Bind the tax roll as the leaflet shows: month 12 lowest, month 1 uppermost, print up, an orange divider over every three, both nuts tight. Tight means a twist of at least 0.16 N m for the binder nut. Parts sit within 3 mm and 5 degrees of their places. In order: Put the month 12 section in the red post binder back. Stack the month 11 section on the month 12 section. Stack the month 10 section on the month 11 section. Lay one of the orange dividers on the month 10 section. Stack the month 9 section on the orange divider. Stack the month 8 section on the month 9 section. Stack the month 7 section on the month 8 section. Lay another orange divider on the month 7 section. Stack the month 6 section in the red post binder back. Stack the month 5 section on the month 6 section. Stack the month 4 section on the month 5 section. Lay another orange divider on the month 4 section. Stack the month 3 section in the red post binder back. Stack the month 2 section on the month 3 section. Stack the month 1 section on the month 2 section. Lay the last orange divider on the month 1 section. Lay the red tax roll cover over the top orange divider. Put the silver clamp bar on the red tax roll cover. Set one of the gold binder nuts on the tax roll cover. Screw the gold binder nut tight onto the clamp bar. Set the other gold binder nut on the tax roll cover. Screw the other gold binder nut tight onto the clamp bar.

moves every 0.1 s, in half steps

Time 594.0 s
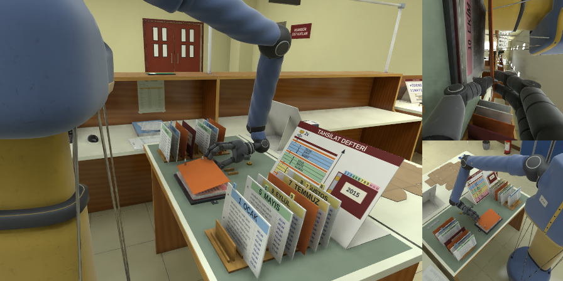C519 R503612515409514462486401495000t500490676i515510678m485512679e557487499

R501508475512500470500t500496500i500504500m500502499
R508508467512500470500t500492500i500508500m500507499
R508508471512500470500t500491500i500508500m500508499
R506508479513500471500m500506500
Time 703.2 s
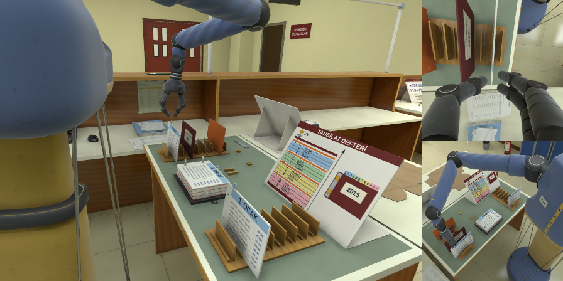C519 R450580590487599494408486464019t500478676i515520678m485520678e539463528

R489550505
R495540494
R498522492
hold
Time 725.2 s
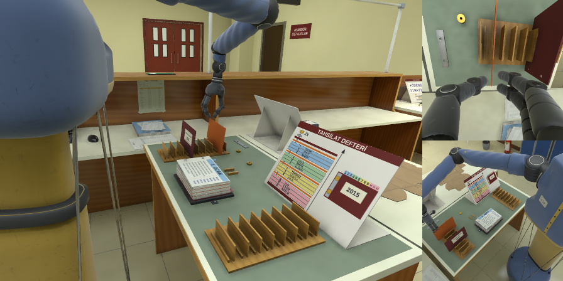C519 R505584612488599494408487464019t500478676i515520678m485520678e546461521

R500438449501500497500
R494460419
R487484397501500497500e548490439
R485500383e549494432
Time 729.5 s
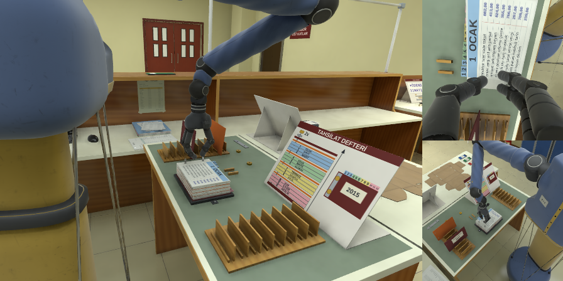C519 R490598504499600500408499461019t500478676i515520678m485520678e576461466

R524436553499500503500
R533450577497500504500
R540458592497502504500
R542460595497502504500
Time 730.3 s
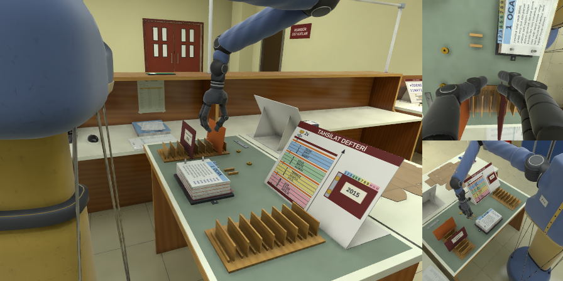C519 R506581539492600497408491462019t500478676i515520678m485520678e577455465

R532466602
R526472603499502503500
R517480603499502503500
R509484605499500503500e473504571
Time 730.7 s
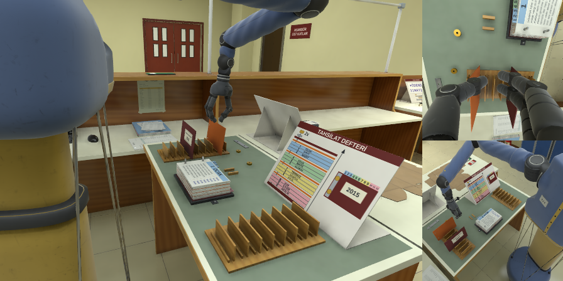C519 R511576562489599495408488463019t500478676i515520678m485520678e573455476

R501490606e466502581
R496492606501500502500e463502583
R494494605e458506587
R495494607501500502500
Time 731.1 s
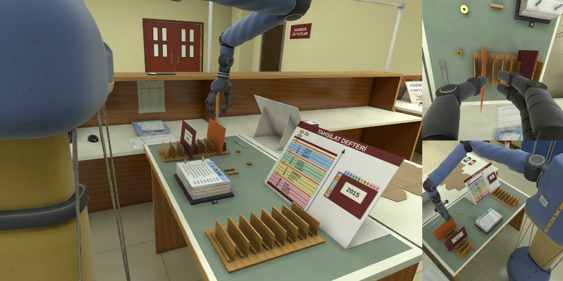C519 R511576582487599495408486463019t500478676i515520678m485520678e565455494

R492496606
R490500603500500500500
R480510601
R472520594501502497500
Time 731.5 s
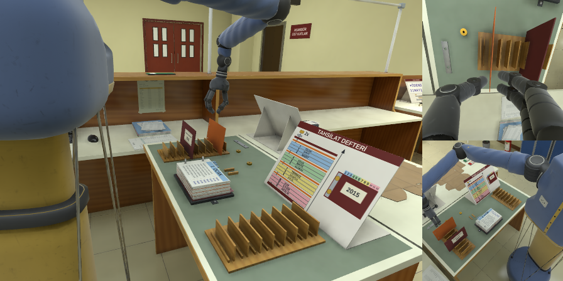C519 R508578607485599493409484463019t500478676i515520678m485520678e554457512

R472534565e443518566
R476546534503502496500e460522546
R486548507503502496500e477524522
R494542492
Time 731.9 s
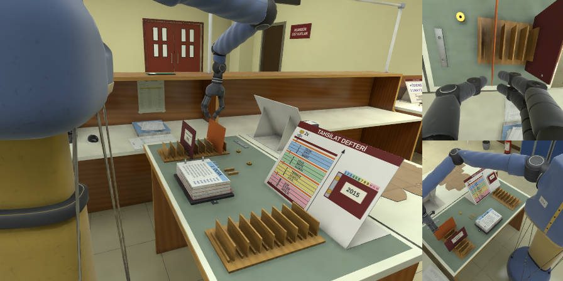C519 R505587614487599493408486464019t500478676i515520678m485520678e545461522

R497520490
hold
R496498497
hold
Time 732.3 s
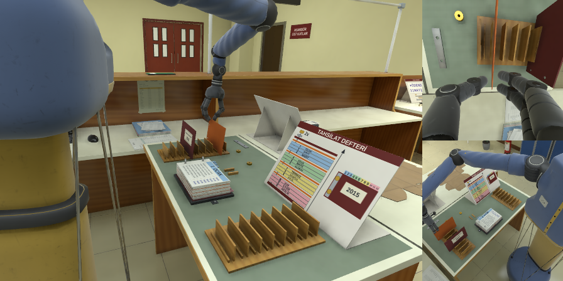C519 R504589613487599494408486464019t500478676i515520678m485520678e545463522

Rt500504500i500496500m500496500
R497502499502498499500t500505500i500495500m500495500
R497506499t500505500i500495500m500495500
R495508498502498499500t500505500i500495500m500495500
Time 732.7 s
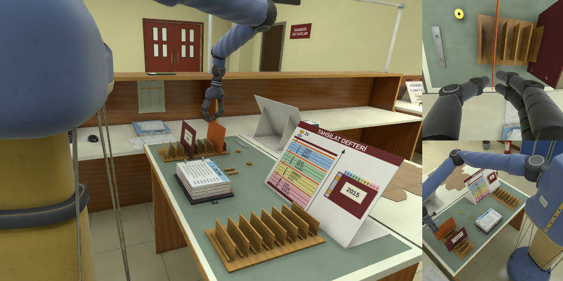C519 R504591613488599495408487463009t500483676i515515678m485515678e545463522

R495506498t500505500i500495500m500495500
R496504497t500505500i500495500m500495500
R497502499t500505500i500495500m500495500
Rt500505500i500499500m500495500
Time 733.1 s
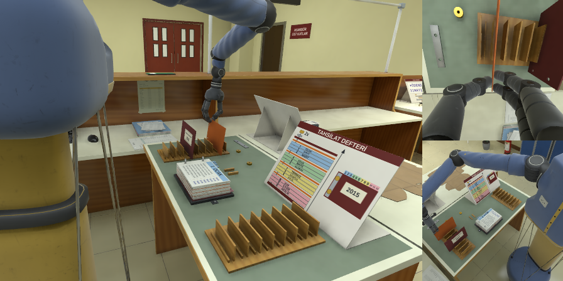C519 R504592614488599495408487463000t500489677i515511679m485510679e545464522

Rt500507496i500493497m500494497
R498498496t500516491i500486493m500487493
Rt500522487i500480490m500482490
R498492496i500482491
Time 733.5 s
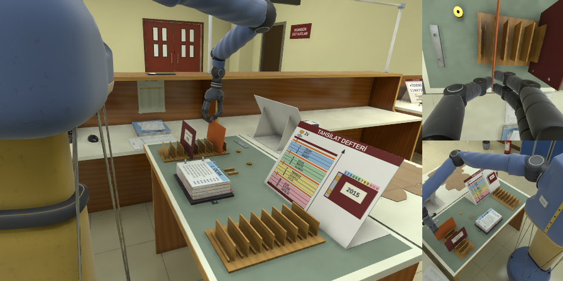C519 R504593614488599495408487463000t500491675i515509677m485509677e545464522

R501474497i500481492
R504454498m500483492
R509428491501500502500i500481491
R517412480499500503500
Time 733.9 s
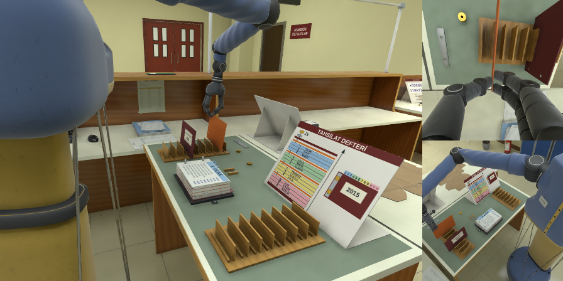C519 R506582613487599496408486463000t500490675i515509678m485509677e547461519

R525402465e531460467
R532402451498500501500e537458457
R534402443496500502500
R534406441497500504500
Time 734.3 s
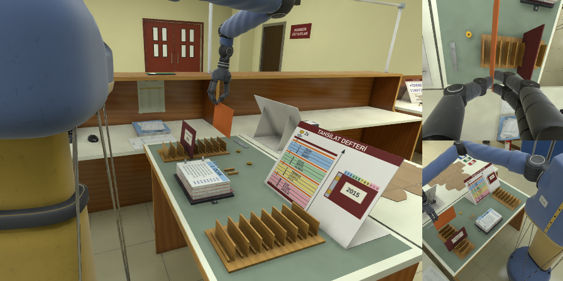C519 R512562603486599495408485463000t500491675i515509678m485509677e556452509

R533408439497500504500
R535412434496500506500
R533432422492498515500
R532458406487498524500
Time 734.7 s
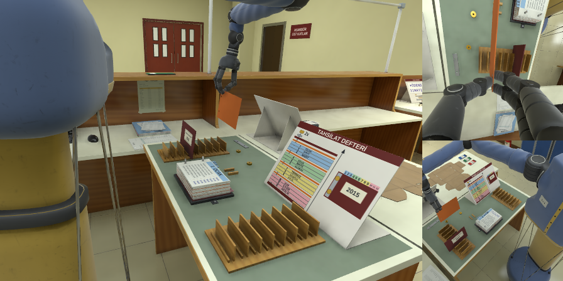C519 R519547588479597493410477463000t500491675i515509678m485509677e566448493

R530484397483500533500
R526498394483500537500
R521508396483498537500e524482439
R514512397483498537500e518486451
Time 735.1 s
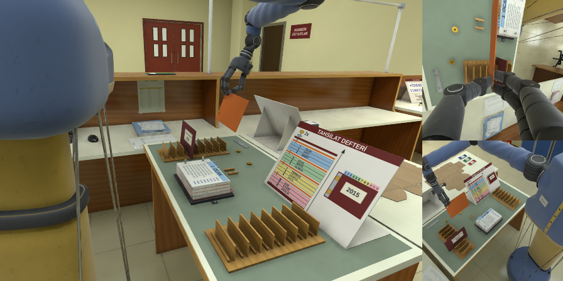C519 R523546569457589484418454466000t500491675i515509678m485509677e573448478

R504524389481498543500
R497538388483500542500
R479550403484500537500
R469560410484500537500
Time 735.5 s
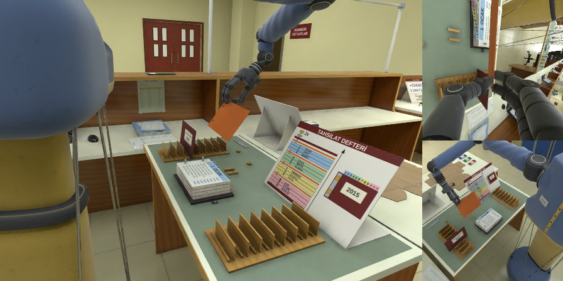C519 R522553549437573475432432472000t500491675i515509678m485509677e576450467

R460566415484500537500
R457568416484500535500
R458572418485500534500
R460578422485500534500
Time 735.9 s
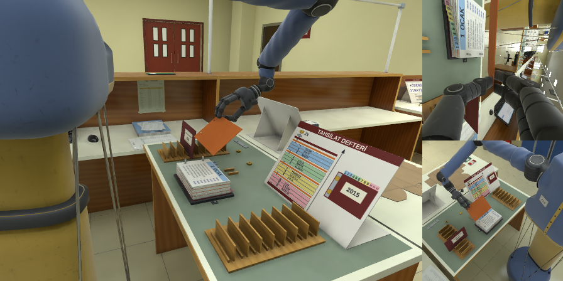C519 R512569530420549467454413481000t500491675i515509678m485509677e576455467

R464586431486502536500e478536564
R464596440484502537500e465552588
R470596452485502532500
R472594460485500528500
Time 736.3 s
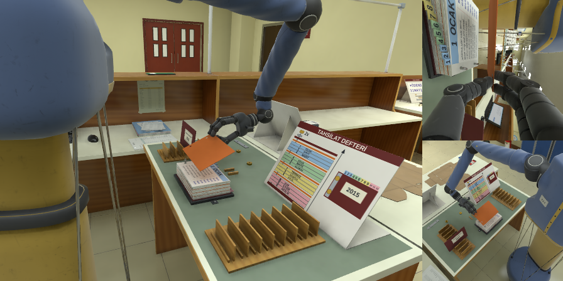C519 R506588519410524463478403492000t500491675i515509678m485509677e570465481

R479574470489500523500
R483554479493502517500
R488526486
R493506490498500501500
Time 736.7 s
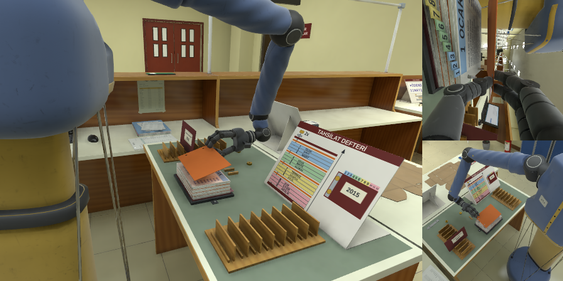C519 R503597515408512463488401497000t500491675i515509678m485509678e563476493

hold
hold
hold
hold
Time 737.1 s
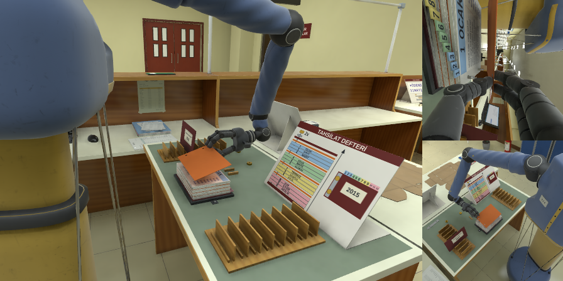C519 R503597515408512462488401497000t500491675i515509678m485509678e562476494

R496498497
hold
R496498495
hold
R496498495
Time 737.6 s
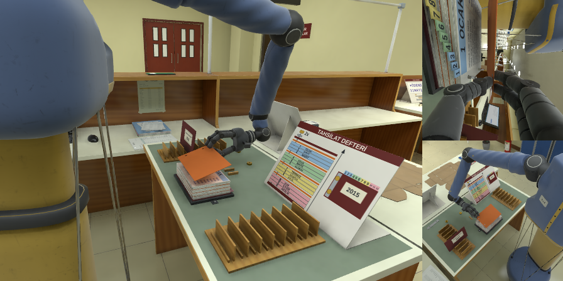C519 R503598515408513462488401497000t500491675i515509678m485509678e562477494

hold
hold
R494508496
R492518497
R492524497
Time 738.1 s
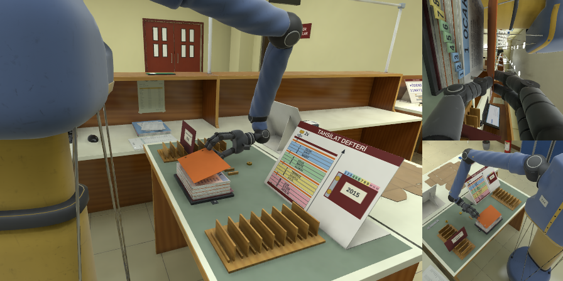C519 R502600515408512462488401498000t500491675i515509678m485509678e561478494

R495522498
R496516495502500495500
R498510496504502489500
R500506496506502481500
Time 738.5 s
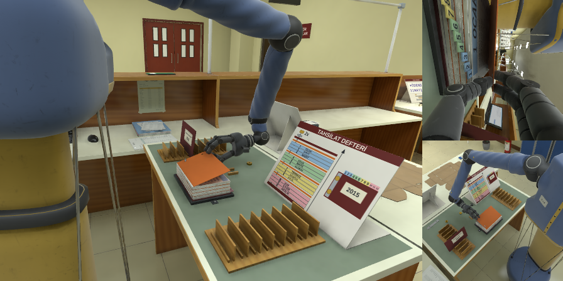C519 R502605515409517463483402496000t500491675i515509678m485509677e562481493

R500506496508502476500
R501504497511502472500
R500504500512502474500
R500504500509502478500
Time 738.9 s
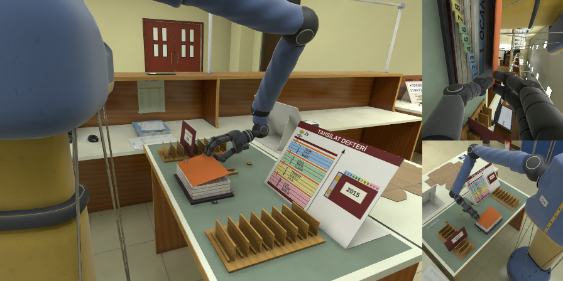C519 R503607515413535465466406489000t500490676i515508677m485509677e569476480

R500504500506500481500
R500500500505500488500
R499498498
hold
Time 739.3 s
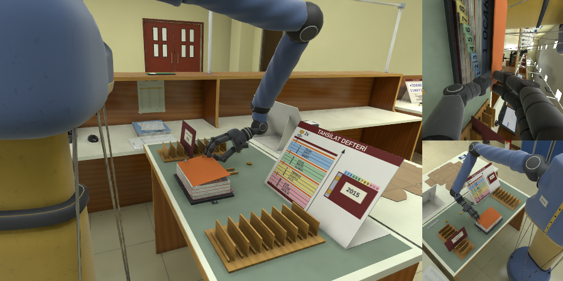C519 R503607515415541466461409487000t500489676i515508677m485509677e571473476

hold
R497496499502500495500t500517492i500486494m500487495
R496494497503500492500t500506497i500495498m500495498
R498490496505500491500t500499500i500501500m500501500
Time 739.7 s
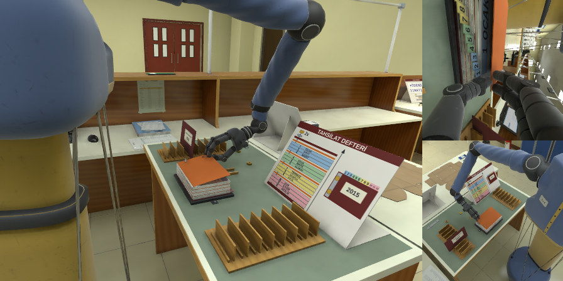C519 R503607515417544467458410486000t500488676i515508678m485509677e572472475

R499488498505500491500t500498500i500502500m500502500
R505488502505500487500t500498499i500504500m500504500
R513488505507500483500t500497499i500504500m500504500
R519488506511500477500t500492499i500509500m500508500
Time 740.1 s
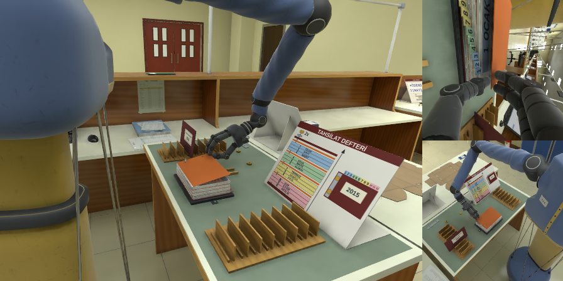C519 R505606516422554469449416482007t500484676i515513678m485513677e574468471

R521484506513500471500t500493500
R519466506513500467500t500496501
R516444506515498466500m500503501
R506426517517496467500
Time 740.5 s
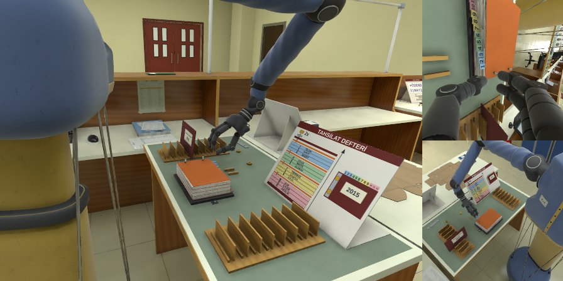C519 R510598518437573475431432474019t500478677i515520678m485519678e578459460

R495418527515496468500
R477416545512498474500
R461418557508500480500
R452426566504500485500
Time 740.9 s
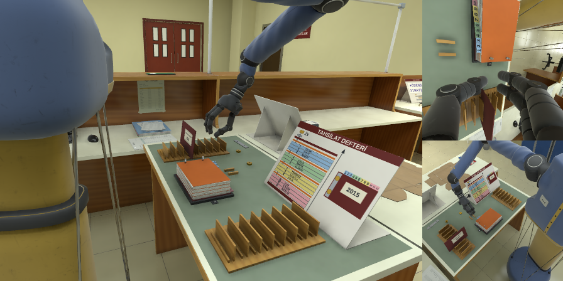C519 R505582529451585481421448468019t500478677i515520678m485520678e579454454

R450434571504500485500
R446448580506498484500
R446464584507498483500
R444480590507500483500e471516592
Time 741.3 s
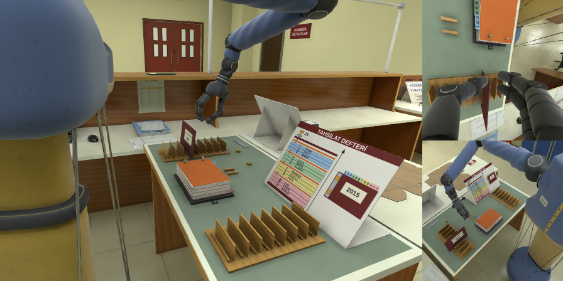C519 R495573546462591485416459466019t500478677i515520678m485520678e576457467

R446492591506500484500e465514597
R446498593507500483500
R446504591507500483500
R446504591507500483500
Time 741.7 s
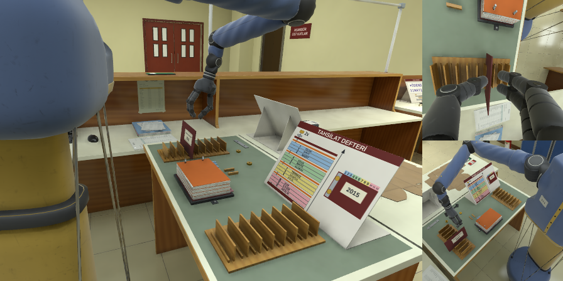C519 R484574567472595489411470464019t500478677i515520678m485520678e568460488

R446504591507500483500
R446504593509500482500e439512599
R447508593507500483500e433506600
R448514590506502486500e429498597
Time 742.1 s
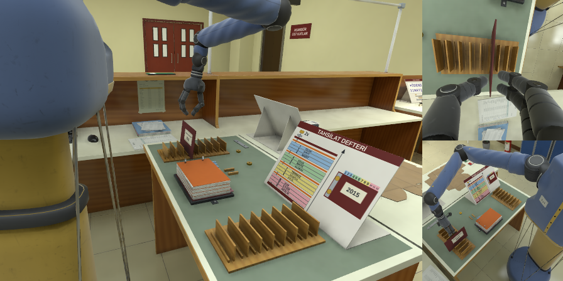C519 R474576587483598493409482463019t500478677i515520678m485520678e555463510

R452522584505502488500e429494591
R465536560503502492500e443504566
R476548534
R489550505
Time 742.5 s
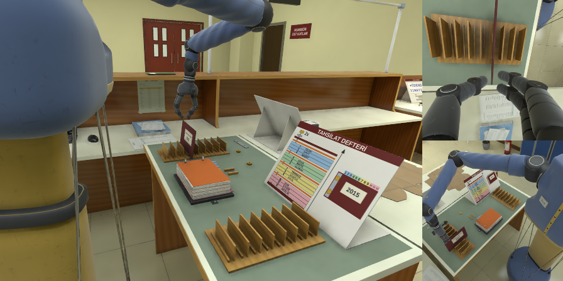C519 R467585599488599493408486464019t500478677i515520678m485520678e543463524

R496540493504500498500
R498522492
hold
hold
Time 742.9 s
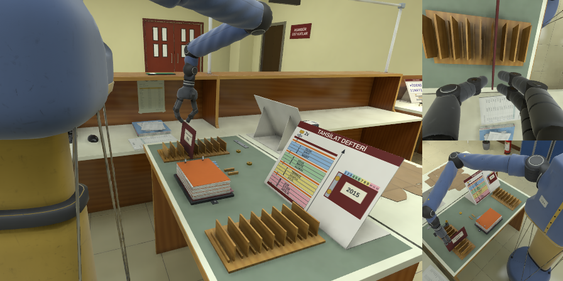C519 R467589598489599495408487464019t500478677i515520678m485520678e542466525

R496498497
Rt500505500i500497501m500495500
R496502497i500496501m500494500
R496506500501498502500t500505500i500495500m500494500
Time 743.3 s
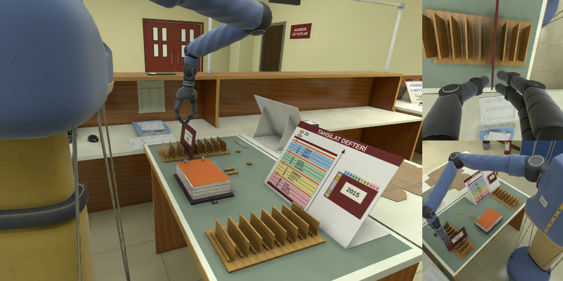C519 R467590598489599495408487464013t500482677i515518679m485517678e542466525

R496508500t500505500i500494500m500494500
R496508500t500505500i500494500m500494500
R495506498t500505500i500494500m500494500
R496504497t500503500i500494500m500495500
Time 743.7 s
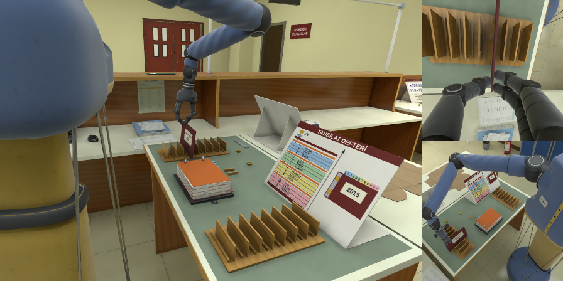C519 R466592598488599495408487463001t500487677i515511679m485510679e541468525

Rt500509496i500494497m500493497
Rt500518491i500488494m500486493
Rt500525486i500482490m500481489
R499496498m500481490
Rt500524487i500482491m500480490
hold
